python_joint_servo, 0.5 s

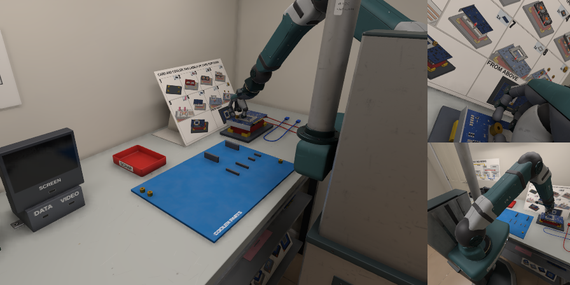R joints -65 53 87 3 0, 323 612 66, 0 0 -100, 42 91 0, 5, tips 11 33 106, 25 61 109, 7 44 70. Torso joints 714. Base. Camera -624 25 478, 72 54 -43, 60 -80 2
arm.servo_j([-1.142, 0.929, 1.511, 0.056, 0.003])
arm.gripper.move(0.005)
arm.move_thumb(0.011, 0.033, 0.106)
arm.move_index(0.025, 0.061, 0.109)
arm.move_middle(0.007, 0.044, 0.070)
torso.move(0.714)
base.move(0.000, 0.000, 0.000)

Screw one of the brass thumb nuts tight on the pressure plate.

arm.servo_j([-1.142, 0.929, 1.510, 0.056, 0.003])
arm.gripper.move(0.000)
arm.move_thumb(0.013, 0.042, 0.104)
arm.move_index(0.024, 0.051, 0.106)
arm.move_middle(0.007, 0.044, 0.069)
